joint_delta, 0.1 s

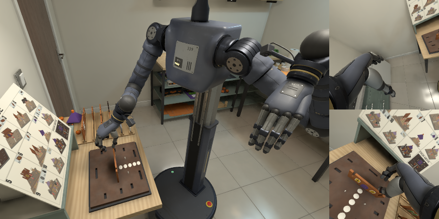R joints 20 17 -47 110 -7 -94 62, 479 -89 141, -1 -1 -100, 96 -28 0, 23, tips 15 28 124, 23 66 126, 6 65 125, -10 41 62, -22 39 57. L joints -22 57 73 139 86 -109 18, 288 427 447, 0 0 -100, -100 0 0, 96, tips 15 12 123, 21 -106 124, 4 -106 125, -13 -107 122, -28 -104 102. Torso joints 898. Base. Camera 720 514 731, -58 -61 -54, -73 68 3

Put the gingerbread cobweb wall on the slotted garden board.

R493619520545637632367499t500500500i500499499m500500500r500500502l501500501 L500498500499498501498500 B500500500
